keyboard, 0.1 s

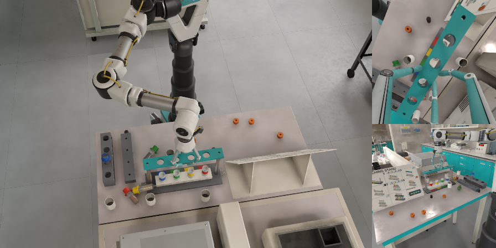R 5 1427 767, -1 100 2, 19 2 -98, 41, tips 0 -42 199, 14 12 197, -17 12 197. Base. Camera 1624, 1 83 56, 100 -1 0

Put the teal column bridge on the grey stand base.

> x15
